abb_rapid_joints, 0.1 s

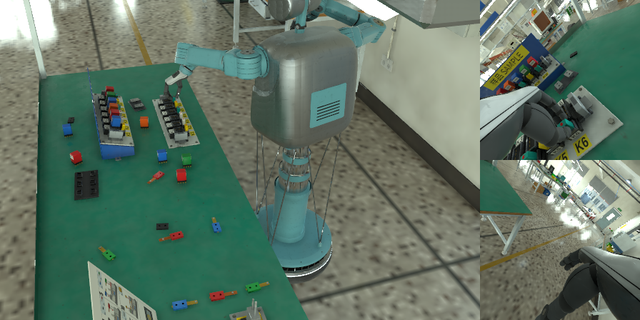R joints 62 74 -36 131 67 -87 49, 441 -320 1076, 0 0 -100, 100 0 0, 96, tips 15 -11 123, 21 104 124, 4 105 125. L joints 91 27 -114 68 63 -84 128, 585 311 844, -1 1 -100, -22 -97 -1, 13, tips 15 -34 124, 21 -61 125, 4 -62 125. Torso joints 309. Base. Camera -1322 1196 1993, 67 -45 -59, -54 -84 3
T_ROB_R: MoveAbsJ [61.9,73.9,-36.1,130.6,67.0,-87.2,48.6], vmax, fine, tool0;
T_ROB_R: g_MoveTo 96.0;
T_ROB_R: Set_thumb [15.3,-10.9,123.4];
T_ROB_R: Set_index [21.3,104.2,124.3];
T_ROB_R: Set_middle [4.0,105.2,125.2];
T_ROB_L: MoveAbsJ [90.7,26.7,-114.2,68.0,62.7,-84.3,127.9], vmax, fine, tool0;
T_ROB_L: g_MoveTo 12.5;
T_ROB_L: Set_thumb [14.9,-33.6,123.7];
T_ROB_L: Set_index [21.2,-60.6,125.2];
T_ROB_L: Set_middle [4.4,-61.8,125.5];
Set_torso [308.6];
Set_base [0.0,0.0,0.0];

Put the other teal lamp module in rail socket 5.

T_ROB_R: Set_thumb [14.7,-11.6,123.2];
T_ROB_R: Set_middle [4.1,105.8,125.1];
T_ROB_L: g_MoveTo 29.4;
T_ROB_L: Set_thumb [14.9,-21.6,123.7];
T_ROB_L: Set_index [21.2,-71.6,125.2];
T_ROB_L: Set_middle [4.4,-71.8,125.5];
